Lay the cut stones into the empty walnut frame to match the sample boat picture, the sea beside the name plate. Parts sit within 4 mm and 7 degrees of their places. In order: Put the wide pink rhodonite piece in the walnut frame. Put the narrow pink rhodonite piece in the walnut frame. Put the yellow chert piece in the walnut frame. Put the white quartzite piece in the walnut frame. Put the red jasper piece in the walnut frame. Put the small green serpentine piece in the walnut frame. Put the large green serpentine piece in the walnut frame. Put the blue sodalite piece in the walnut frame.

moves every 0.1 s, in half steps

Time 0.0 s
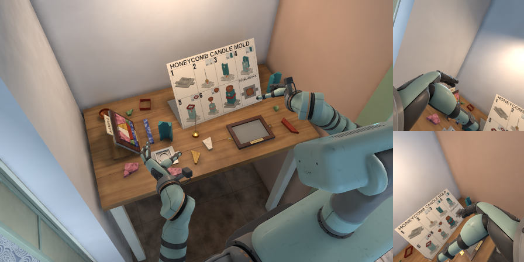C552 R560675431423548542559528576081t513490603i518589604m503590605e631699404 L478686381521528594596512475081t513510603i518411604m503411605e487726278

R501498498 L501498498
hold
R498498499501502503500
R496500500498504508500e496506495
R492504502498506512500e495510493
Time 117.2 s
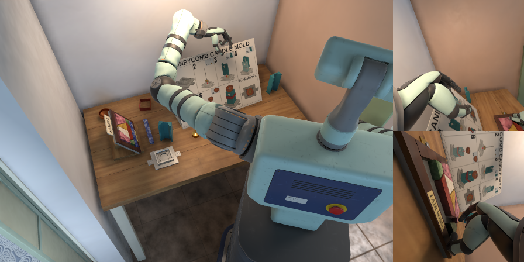C552 R580762459539581543462472588018t514519591i514561593m505538553e640702408 L532684499549581467427517434021t513484604i513437605m505464562e477674431

R494498515506500501500i500498499m500499506
R495500518m500499506
R494500515
R498498508m500500502
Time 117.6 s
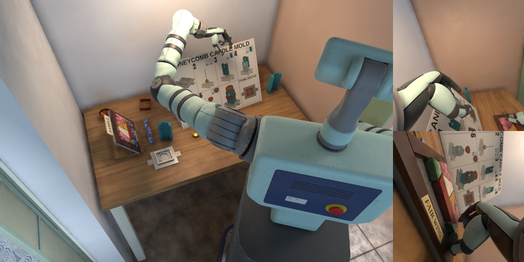C552 R578763463539581544462471588017t513519591i514560592m505537558e637701409 L532684499549581467427517434021t513484604i513437605m505464562e477674431

R502496501
R504490497
R503480495t501501500
R503470495
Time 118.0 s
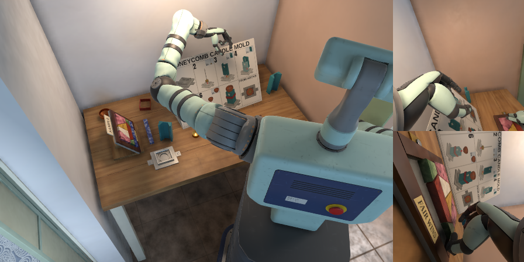C552 R579760463539581544462471588016t514519591i514560592m505536559e638701409 L532684499549581467427517434021t513484604i513437605m505464562e477674431

R502464496m500500502e509486509
R502474496
Rm500500503
R501496498
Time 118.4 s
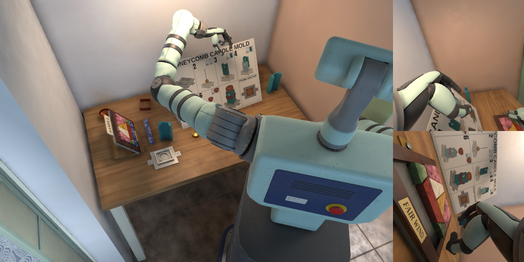C552 R579756463539581544462471588016t514520591i514560592m505536561e639699410 L532684499549581467427517434021t513484604i513437605m505464562e477674431

hold
hold
hold
R501486498500502500500 L491506488499488502500
R500474500 L476518478500476504500
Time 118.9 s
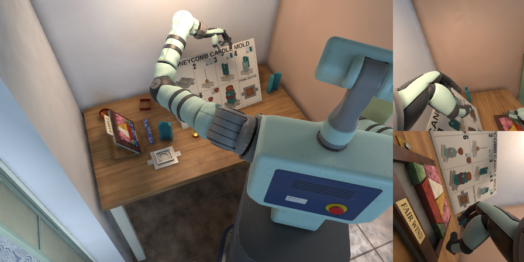C552 R579755463539581544462471588016t514520591i514560592m505536562e639699411 L531685498550581469429517431021t513484604i513437605m505464562e475675429

R497468510499508497500 L461530467500466504500
R495464522498514495500 L450538463497460505500
R497458530493518496500 L438542459494454506500e441508413
R501452532491520500500e470478513 L432546458494450506500
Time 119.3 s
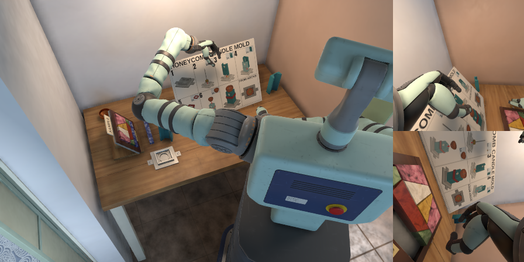C552 R578748467545581537470475592016t514520591i514560592m505536562e635697412 L520694492553583483452513413021t513484604i513437605m505464562e462677412

R503450531489520503500e473468520 L431546460493448508500
R503450531488520505500e476458523 L429544459492448510500
R504452530487518507500e478452524 L427544458491450511500
R504448530488518509500e479448525 L425542459492450514500
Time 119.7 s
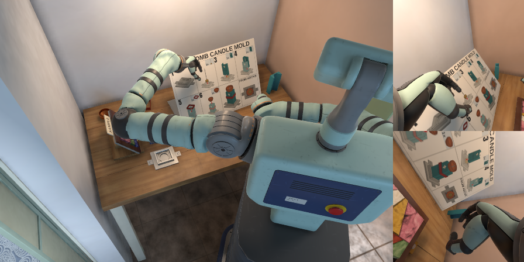C552 R578738474547585522485483597016t514520591i514560592m505536562e631689416 L504704484552586500489506401021t513484604i513437605m505464562e452670392

R503448531490516510500e481446522 L424542460491450513500e480468437
R503452531489514512500e482448520 L422544459489448512500e487486445
R505450532488514514500e485446519 L419544460488448514500e493496450
R505450532490514515500e486446517 L418544462487450516500
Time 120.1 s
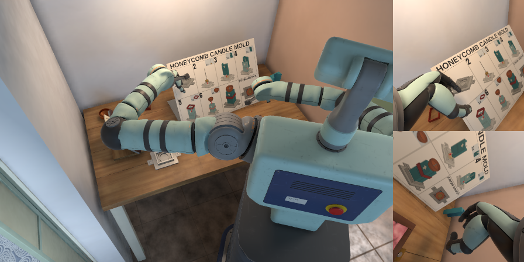C552 R578729480542590511496490599016t514520591i514560592m505536562e628677421 L488713477543590510523500403021t513484604i513437605m505464562e449666379

R506452531492514514500e488448514 L417542464485448515500
R509450530492512514500e491450511 L417542464483448514500
R510448531493510517500e494452511 L419540465482450513500
R511448529495510518500e497452510 L421538466480450512500
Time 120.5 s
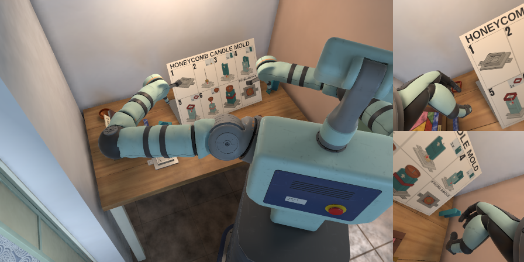C552 R579718488531595500507498600016t514520591i514560592m505536562e626666424 L468724468529595513561493421021t513484604i513437605m505464562e448667373

R514450524496512516500e501454507 L424538467478448511500
R515450522498510517500e505458507 L432538470478448511500
R515448522499510515500e503466504 L441534470478448511500
R517450519498510512500e502474501 L450534470479448509500
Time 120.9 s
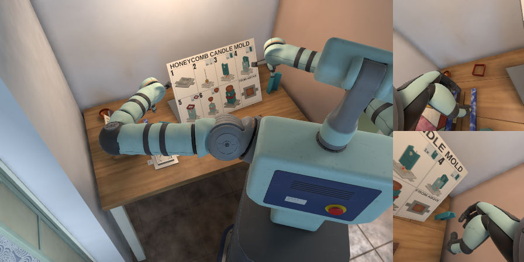C552 R582707494519598495516502599016t514520591i514560592m505536562e628656425 L452732462518598507587488452021t513484604i513437605m505464562e448666377

R515458515499508511500 L460534473479450509500
R514464512498506508500 L471534475481450510500
R511472509497504505500 L481532480482450513500
R508478507497502505500 L492528489480454516500
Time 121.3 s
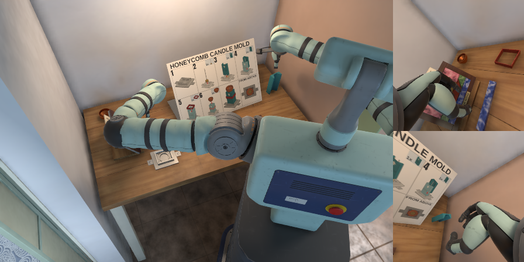C552 R584700497512599492520506598016t514520591i514560592m505536562e628653425 L445741457510599499599490489021t513484604i513437605m505464562e450669385

L505524498481462517500
L513524505484470516500
L513524505488478514500
L511524504491486511500
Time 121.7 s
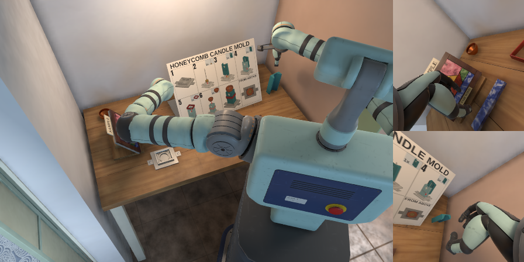C552 R584699498511599491520507598016t514520591i514560592m505536562e628652425 L446747457500599489599501514021t513484604i513437605m505464562e455678396

L507514499494492506500
L504502497
hold
hold
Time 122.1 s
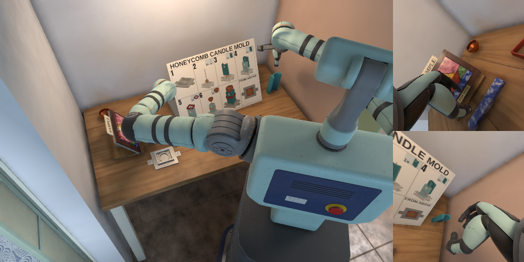C552 R584699498511599491520507598016t514520591i514560592m505536562e628652425 L447749458498599486598504517021t513484604i513437605m505464562e457681398

L507516504
L511534509
L510540510501500503500
L509540509
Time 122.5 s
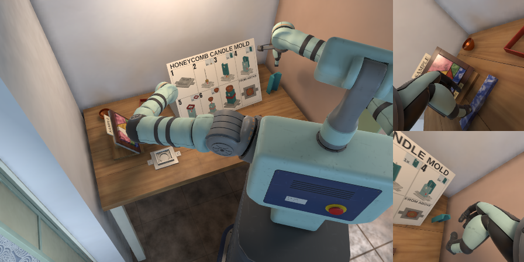C552 R584699498511599491520507598016t514520591i514560592m505536562e628652425 L448756459498599486598505517021t513484604i513437605m505464562e460687401

L506536506
L505530503t499498500i500502500
L504520500t499497500i500504499
L501512498t500499500i500502500
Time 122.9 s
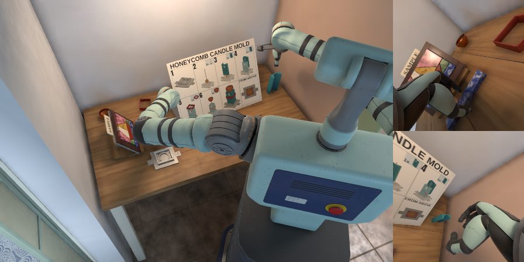C552 R584699498511599491520507598016t514520591i514560592m505536562e628652425 L449763461497599486598505517019t513483604i513439605m505464562e463691403

Lt500497500i500504500
L502498496500498500500t500500501i500499500
Li500499500
Lt500496500i500505500
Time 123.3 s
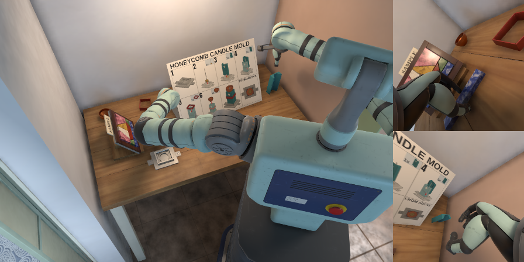C552 R584699498511599491520507598016t514520591i514560592m505536562e628652425 L449764461498599486598505518017t513482605i513440605m505464562e464692403

Lt500494500i500504500
L501496498t500494500i500505500
Lt500495500i500505500
Lt500495500i500505500
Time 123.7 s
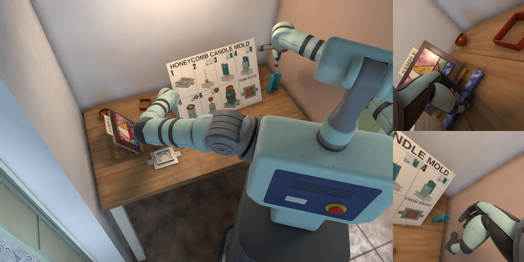C552 R584699498511599491520507598016t514520591i514560592m505536562e628652425 L449764461498599486598505518010t513476605i513445605m505464562e464692403

Lt500499500i500505500
Lt500497499i500503499
Lt500491497i501508497m500500498
Lt501486495i502512495m500500497
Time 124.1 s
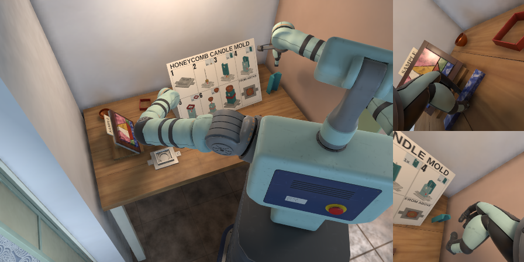C552 R584699498511599491520507598016t514520591i514560592m505536562e628652425 L449764461498599486598505518007t513475605i513447605m505464562e464692403

Lt501485495i502513495
Li502513496m500500497
Lm500500497
hold
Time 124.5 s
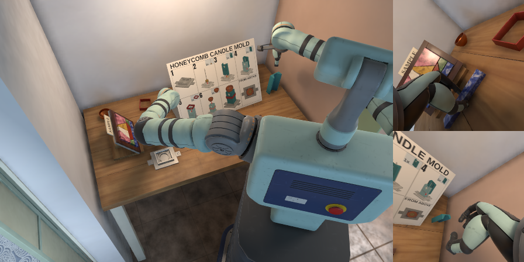C552 R584699498511599491520507598016t514520591i514560592m505536562e628652425 L449765461498599486598505518006t513474604i513447605m505464558e464692403

Lt501487496m500500497
hold
hold
Lm500500498
hold
L501494498
Lm500499498
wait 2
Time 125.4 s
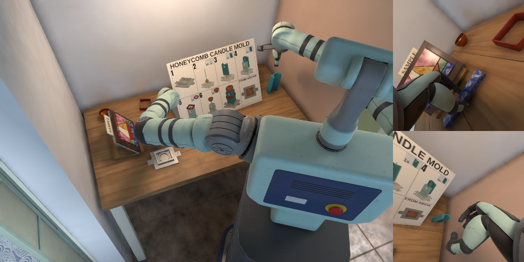C552 R584699498511599491520507598016t514520591i514560592m505536562e628652425 L449764461498599486598505518006t513474604i513447605m505463553e464692403

L502474496500508496500
L501450494501514489500
L500430475503520481500
L499420456505526475500
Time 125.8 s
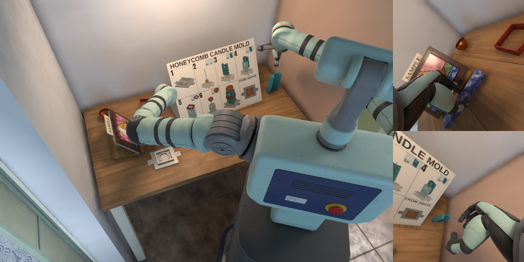C552 R584699498511599491520507598016t514520591i514560592m505536562e628652425 L449756459504599487600497509007t513474604i513447605m505462553e458684397

L499420444506534473500
L502426442507540474500e458394422
L510428453506546476500e473404428
L514430467503550481500e485428437
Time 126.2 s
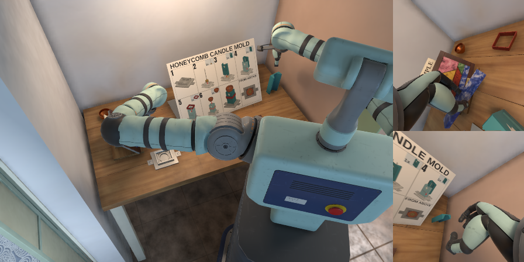C552 R584699498511599491520507598016t514520591i514560592m505536562e628652425 L450740448519598489595479479007t512474604i513447605m505462553e448662381

L518436480504550489500
L519440486504552493500
L523448487504552497500
L530458487504552500500
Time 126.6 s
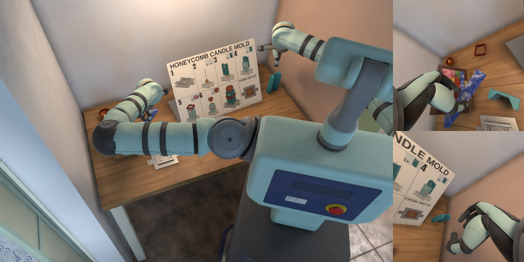C552 R584699498511599491520507598016t514520591i514560592m505536562e628652425 L454728445519597485579476443007t512474604i513447605m505462553e448657368

L547478478505552503500e506544448
L561500468507550504500e509556446
L576528457507546504500e513552452
L586550452507544504500e514546458
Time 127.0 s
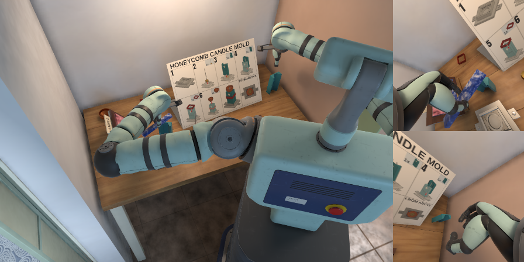C552 R584699498511599491520507598016t514520591i514560592m505536562e628653425 L466729439510598484553481417007t512474604i513447605m505462553e449666357

L590560453507540504500e518552464
L591566459507536504500e521560475
L595568472509532505500
L596566482510528508500
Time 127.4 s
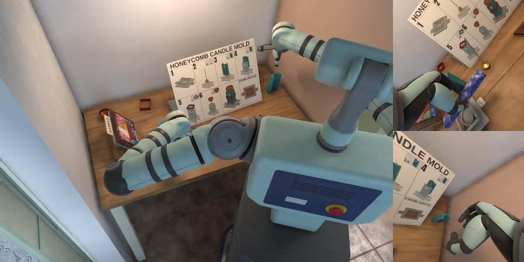C552 R584699498511599491520507598016t514520591i514560592m505536562e628653425 L486744431501599488528488405007t512474604i513447605m505462553e454680352

L596562491510518510500
L592556498511508513500
L578544500513494514500
L563532498512484511500
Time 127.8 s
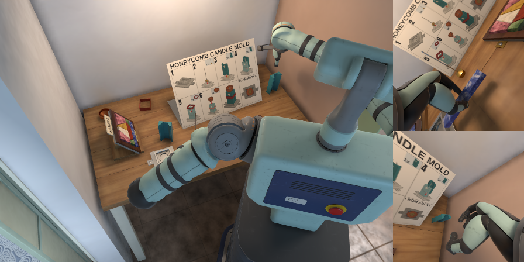C552 R584699498511599491520507598016t514520591i514560592m505536562e627653425 L505757431490599497523499403007t512474604i513447605m505462553e467703352

L542522494509484509500
L524518493506488506500
L512518495504494502500
L504516497
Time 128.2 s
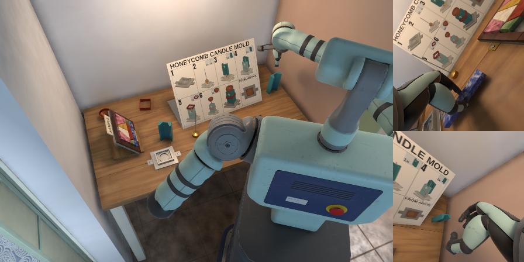C552 R584699498511599491520507598016t514520591i514560592m505536562e627653425 L511762430486599500531505405007t512474604i513447605m505462553e478712350

L499510497
L501506498t502490497i502510497
Lt501497499i501503499
Lt500501500i500499500
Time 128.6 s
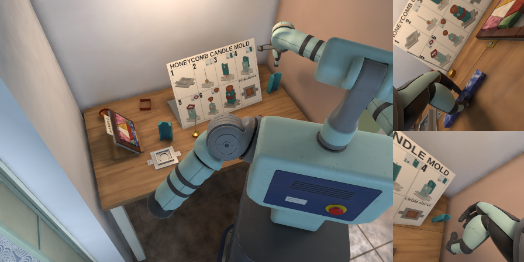C552 R584699498511599491520507598016t514520591i514560592m505536562e627653425 L511764431486599500531505405007t513474604i513447605m505462553e478713350

Lt500501500
Lt500502500i500498500
Lt500502500i500498500
Lt500506500i500494500m500500501
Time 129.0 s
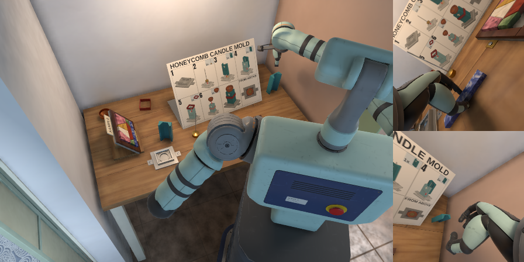C552 R584699498511599491520507598016t514520591i514560592m505536562e627653425 L511764430486599500531505405011t513477604i513445605m505462553e478712350

Lm500501505
Lm500500505
Lm500500505
Lm500500505
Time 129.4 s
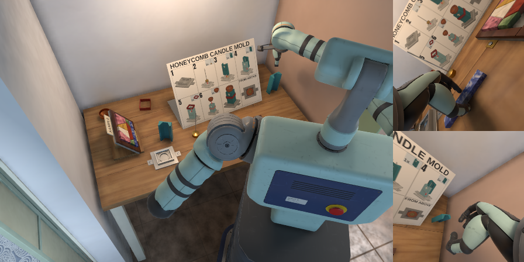C552 R584699498511599491520507598016t514520591i514560592m505536562e627653425 L511764430486599500531505405018t512482604i513439605m505463557e478712350

L501490498
L501480498m500500503e495496502
L502466496m500500502e495496502
L501458498
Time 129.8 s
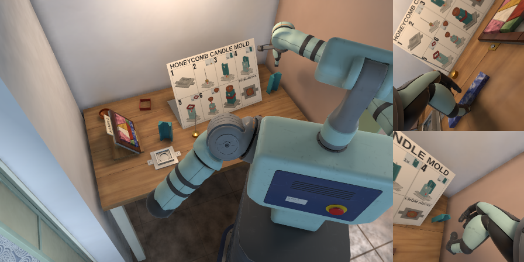C552 R584699498511599491520507598016t514520591i514560592m505536562e627652425 L511760430486599500531505405018t512482604i513439605m505463562e477712350

L501472498
hold
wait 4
L501498498
hold
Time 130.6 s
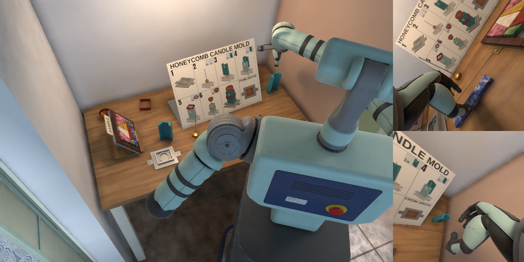C552 R584699498511599491520507598016t514520591i514560592m505536562e627653425 L511757430486599500531505405018t512482604i513439605m505463562e477712350

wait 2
Lt500503501i499496501
Lt500512501i499487501
Lt500521501i500478500
Lt501525499i501477498
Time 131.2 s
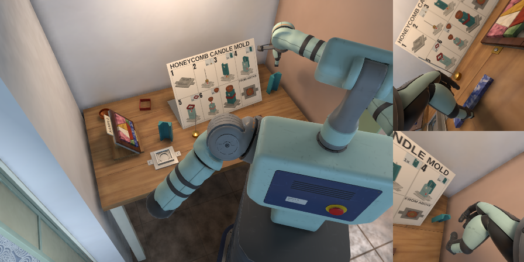C552 R584699498511599491520507598016t514520591i514560592m505536562e627653425 L511757430486599500531505405041t512496606i512423607m505463562e477712350

Lt501519497i501484497
hold
Lt500505499i500497499
hold
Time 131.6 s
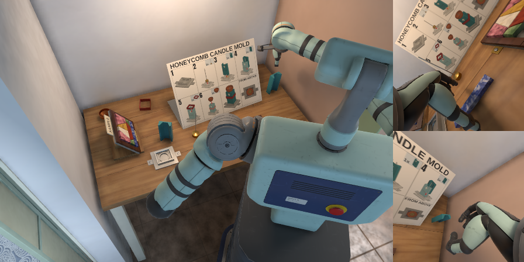C552 R584699498511599491520507598016t514520591i514560592m505536562e627653425 L511757430486599500531505405060t513511603i513413605m505463562e477712350

hold
hold
L492480510501498503500t500492501i500503501
L480466519499496506500t500489499i500508501
